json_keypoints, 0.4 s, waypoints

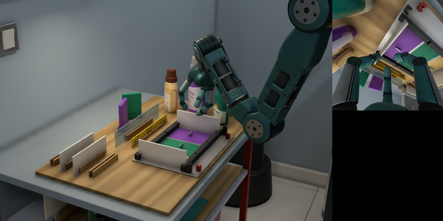R 315 -317 967, 23 -16 -96, 46 89 -4, 37, tips 0 -27 153, 23 13 152, -23 13 153. Base. Camera 489 1038 1519, -6 -92 -38, -100 6 0
{"arm": {"points": [287.7, -298.7, 1082.8, 301.8, -342.5, 968.4, 328.0, -292.2, 966.5], "thumb": [0.0, -27.1, 152.7], "index": [22.9, 13.2, 152.2], "middle": [-23.0, 13.3, 152.7]}, "base": [0.0, 0.0, 0.000]}

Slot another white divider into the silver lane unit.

{"arm": {"points": [383.9, -276.0, 1105.4, 407.7, -305.0, 987.8, 409.9, -247.2, 988.3], "thumb": [0.0, -27.5, 152.7], "index": [23.5, 13.5, 152.2], "middle": [-23.6, 13.6, 152.7]}}
